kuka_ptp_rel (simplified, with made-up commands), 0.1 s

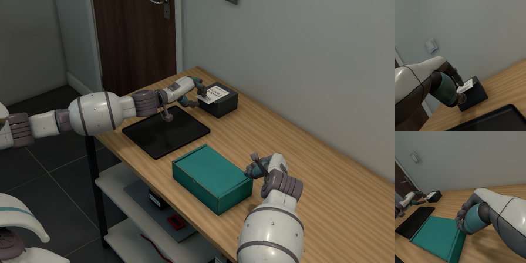R joints 90 52 -59 93 93 -40 38, 845 -154 155, -7 76 -64, 100 10 0, 0, tips 20 50 152, 30 64 155, 6 63 154. L joints 79 39 -47 78 -9 -31 66, 1040 320 93, 70 4 -71, -71 -4 -71, 22, tips 22 -36 153, 30 -79 154, 6 -79 154. Torso joints 373. Base. Camera -7 -922 1153, 51 61 -60, 77 -64 0

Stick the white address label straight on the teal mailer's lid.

L: PTP_REL {A1 0.41, A2 -0.67, A3 0.01, A4 -1.37, A5 -0.16, A6 0.68, A7 -0.14}
L: GRIP(22.3)
